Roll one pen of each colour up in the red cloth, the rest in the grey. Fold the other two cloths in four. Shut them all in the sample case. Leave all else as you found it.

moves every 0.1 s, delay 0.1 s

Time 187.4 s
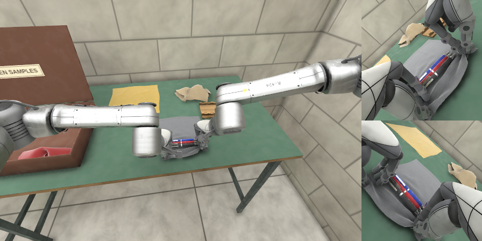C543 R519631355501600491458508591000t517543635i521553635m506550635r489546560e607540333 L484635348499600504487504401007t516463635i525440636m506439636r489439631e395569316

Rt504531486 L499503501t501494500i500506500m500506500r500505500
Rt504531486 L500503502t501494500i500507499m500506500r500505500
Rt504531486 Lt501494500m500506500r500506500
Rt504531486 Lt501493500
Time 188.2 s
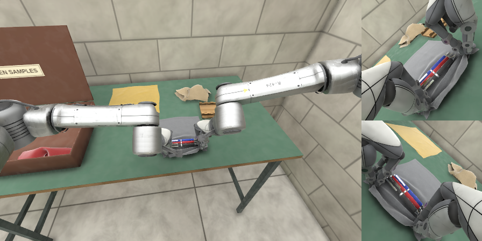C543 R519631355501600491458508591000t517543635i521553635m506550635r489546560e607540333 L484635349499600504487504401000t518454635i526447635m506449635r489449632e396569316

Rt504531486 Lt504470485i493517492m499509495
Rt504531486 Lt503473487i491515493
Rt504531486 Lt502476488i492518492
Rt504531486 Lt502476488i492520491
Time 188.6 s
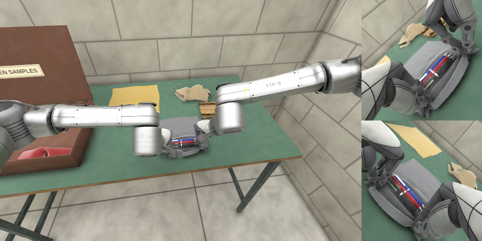C543 R519631355501600491458508591000t517543635i521553635m506550635r489546560e607540333 L484636349499600504487504401000t519446632i529446636m506456631r489449632e396569316

Rt504531486 Lt502477488i491518492
Rt504531486 L499500500499500500500t502477488i492520491
Rt504531486 L498498501498500500500t502476488
Rt504531486 L499496502496499499500t502476488
Rt504531486 L499494501494500499500t502476488m500501500
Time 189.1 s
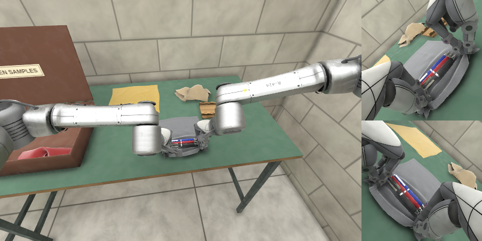C543 R519631355501600491458508591000t517543635i521553635m506550635r489546560e607540333 L484635349499600503487503401000t519447633i528444636m506457631r489449632e395569315

Rt504531486 L499492502493500499500t502476488
Rt504531486 L500491503493500499500t502476488
Rt504531486 L500493502495500499500t502476487
Rt504531486 Lt502476487
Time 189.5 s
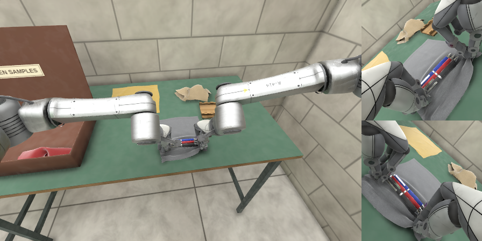C543 R519631354501600491458508591000t517543635i521553635m506550635r489546560e607540333 L484632350501600493487494401000t519447633i528444636m506457631r489449632e394566316

Rt504531486 Lt499507502i497501499m500489504r500496500
Rt504531486
Rt504531486
Rt504531486 Lt499507501i499503499m500491504
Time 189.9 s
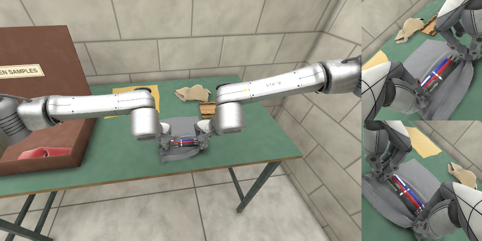C543 R519631354501600491458508591000t517543635i521553635m506550635r489546560e607540333 L484631350501600491487492401000t519448633i527441637m506454632r489446631e394565316

Rt504531486 Lt499505500i499504499m500494502
Rt504531486 Lm500495502
Rt504531486 Lt500502500i499504499
Rt504531486 Lt500501500i499504499
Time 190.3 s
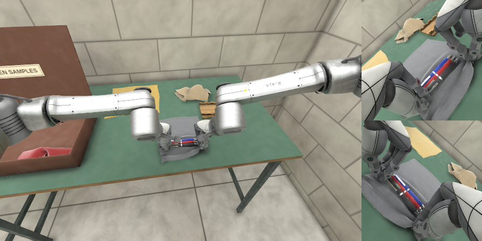C543 R519631354501600491458508591000t517543635i521553635m506550635r489546560e607540333 L484631350501600492487492401000t518451633i526442637m506450633r489445632e394565316

Rt504531486
Rt504531486
Rt504531486 L499500498501500500500
Rt504531486 L499499495503500501500i499503499
Rt504531486 L499497492506500501500t500502500
Rt504531486 L500496490508500501500
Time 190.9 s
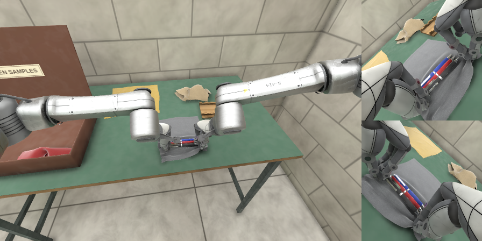C543 R519631354501600491458508590000t517543635i521553635m506550635r489546560e607540333 L484631349501600493487493401000t519451632i527442637m506450633r489445632e394565315

Rt504531486 L500497491508500501500
Rt504531486 L500499494505500501500m500495503
Rt504531486
Rt504531486 Lt500502500i500502499
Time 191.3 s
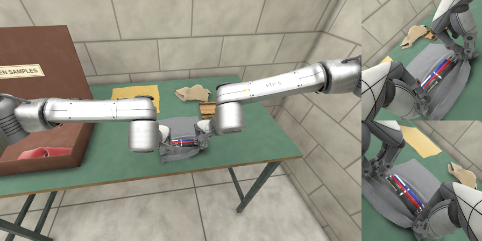C543 R519631355501600491458508590000t517543635i521553635m506550635r489546560e607540333 L484630347499600503487503401000t518451632i526443637m506450633r489445632e394565316

Rt504531486
Rt504531486 Li500501500m499497501
Rt504531486 Lt499506501i502490502m500493502r500502498
Rt504531486 Lt495526504i503472503m500481504r500512487
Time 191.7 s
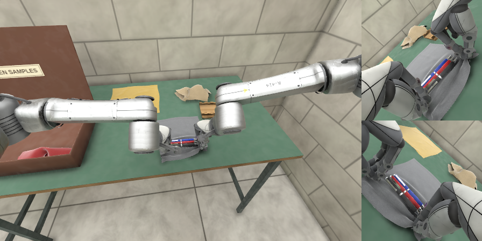C543 R519631354501600491458508591000t517543635i521553635m506550635r489546560e607540333 L484630347499600503487503401000t518453632i527443636m505446635r489445632e394565316

Rt504531486 Lt492548503i502455500m501462504r501519465
Rt504531486 Lt492546500i499454497m501453500r501511450
Rt504531486 Lt495530497i498472496m501467498r501500459
Rt504531486 Lt498516496i497485496
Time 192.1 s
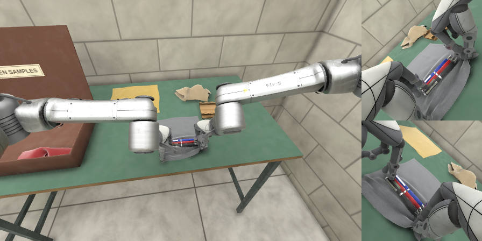C543 R519631354501600491458508590000t517543635i521553635m506550635r489546560e607540333 L484630347499600503487503401074t511496636i529401638m506408640r490464595e394565316

Rt504531486 Lm500491497
Rt504531486 Lr499498497
Rt504531486 Lt501496501i500503501m500498499r499498497
Rt504531486 L502500499t501491501i500507501m500505500
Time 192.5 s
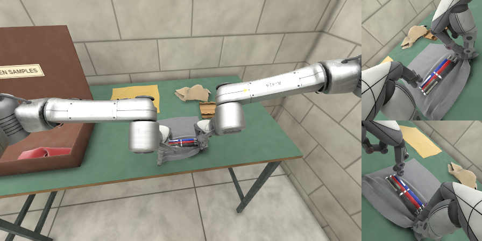C543 R519631354501600491458508590000t517543635i521553635m506550635r489546560e607540333 L484630347499600503487503401104t509511632i526387635m506389636r490458574e394565316

Rt504531486 L503501499499500500500t502488501i499511501m501509500
Rt504531486 Lt502488500i499510499m501510499
Rt504531486 Lt502489500i500509499m500510499
Rt504531486 L500501500t502489500i500509500m500510500
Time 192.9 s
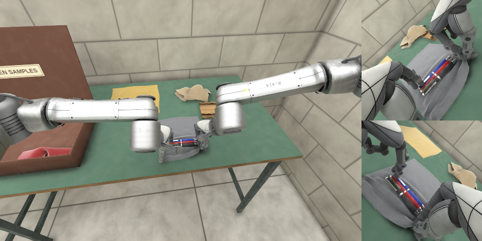C543 R519631354501600491458508591000t517543635i521553635m506550635r489546560e607540333 L484630347499600502487502401084t511498634i525399636m507397635r489457571e395565316

Rt504531486 L500502500t502490500i500510500m500511500
Rt504531486 L500502499t502489500i500511500m500511500
Rt504531486 Lt502489500i500511500m500511500
Rt504531486 L499501499t502490500i500511500m500511500
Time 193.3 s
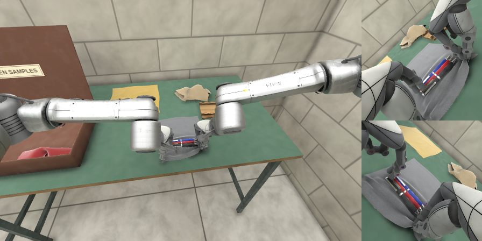C543 R519631354501600491458508590000t517543635i521553635m506550635r489546560e607540333 L484630347499600502487502401058t513485634i525411635m507411635r489457571e395565316

Rt504531486 L499502499t501492500i500511500m500511500
Rt504531486 Lt500501500i500501500m500501500
Rt504531486 Lt500493499i500504499m500504499r500500498
Rt504531486 L500501499t500501500i500502500m500502500r501500500
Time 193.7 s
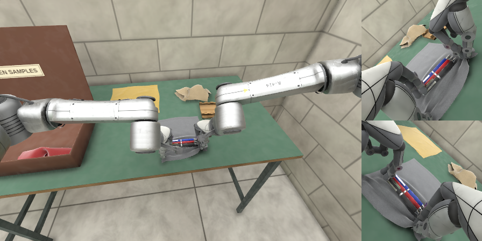C543 R519631354501600491458508590000t517543635i521553635m506550635r489546560e607540333 L484631347499600502487502401036t514476634i525423635m507422635r489457571e395565316

Rt504531486 Lt500498500i500504500m500504500r500500501
Rt504531486 L500502499i500499500m500499500r500500501
Rt504531486 Lt501488498i499504499m500504499r500500498
Rt504531486 Lt500500501i500502500m500501500r501500500
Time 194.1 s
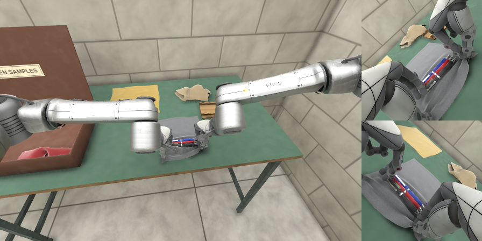C543 R519631354501600491458508591000t517543635i521553635m506550635r489546560e607540333 L484631347499600502487502401033t515474634i525425635m507424635r489457571e395566316

Rt504531486 L500501499t500501500i500499500m500499500r500500501
Rt504531486 L500502499t500494499i500503500m500503500r500500499
Rt504531486 Lt500500501i500500501m500501501r499500500
Rt504531486 L500503499t500496500i500502500m500501500
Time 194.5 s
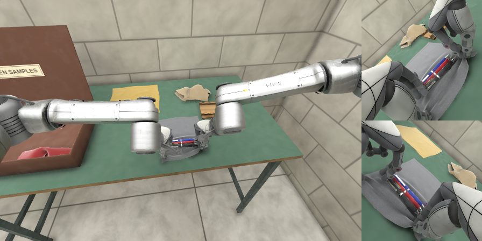C543 R519631354501600491458508591000t517543635i521553635m506550635r489546560e607540333 L484631347499600502487502401028t515470633i525426635m507425635r489457571e395566316

Rt504531486 L500505499t499505501i501499500m500499500r500500501
Rt504531486 L500506499
Rt504531486 L500506499
Rt504531486 L500506499t500501500
